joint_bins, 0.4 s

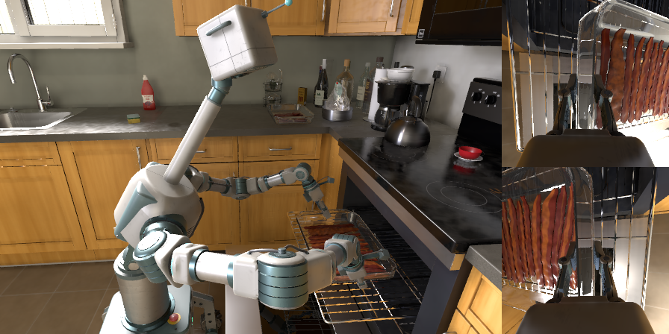R joints -38 141 55 93 -90 39 -118, 735 -184 631, 47 24 -85, -4 -95 -30, 26. L joints 87 29 -35 85 53 -85 33, 763 189 638, 46 -30 -83, -6 -95 31, 26. Torso joints 27. Base. Camera 288 -839 1347, 12 91 -41, 99 -14 0

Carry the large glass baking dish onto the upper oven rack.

116 143 134 93 150 129 101 0 141 114 125 89 125 139 110 0 127 128 128 128
